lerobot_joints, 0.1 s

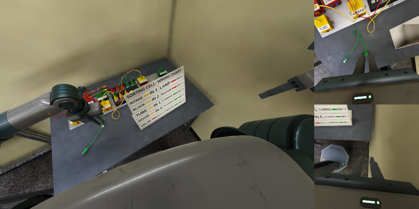R joints 106 127 -82 135 -83 97 4, 227 -583 1147, 25 2 -97, 8 -100 0, 28. L joints 61 47 -73 136 -110 100 82, 425 203 976, 3 0 -100, -3 -100 0, 13. Torso joints 815. Base. Head -19 58. Camera 117 -24 1525, 49 -17 -85, -33 -95 0
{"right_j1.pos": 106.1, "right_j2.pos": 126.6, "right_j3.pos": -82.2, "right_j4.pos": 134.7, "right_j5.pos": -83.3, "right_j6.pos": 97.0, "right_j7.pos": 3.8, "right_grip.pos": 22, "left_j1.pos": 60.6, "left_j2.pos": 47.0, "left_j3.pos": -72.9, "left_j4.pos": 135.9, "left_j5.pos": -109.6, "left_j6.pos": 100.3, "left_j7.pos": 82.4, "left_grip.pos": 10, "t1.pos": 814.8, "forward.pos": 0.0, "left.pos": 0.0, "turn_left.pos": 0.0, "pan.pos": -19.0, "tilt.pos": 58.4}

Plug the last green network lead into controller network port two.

{"right_j1.pos": 106.1, "right_j2.pos": 126.6, "right_j3.pos": -82.2, "right_j4.pos": 134.7, "right_j5.pos": -83.3, "right_j6.pos": 97.0, "right_j7.pos": 3.8, "right_grip.pos": 22, "left_j1.pos": 61.1, "left_j2.pos": 46.3, "left_j3.pos": -74.3, "left_j4.pos": 137.0, "left_j5.pos": -114.7, "left_j6.pos": 98.3, "left_j7.pos": 72.7, "left_grip.pos": 5, "t1.pos": 814.8, "forward.pos": 0.0, "left.pos": 0.0, "turn_left.pos": 0.0, "pan.pos": -19.0, "tilt.pos": 58.4}
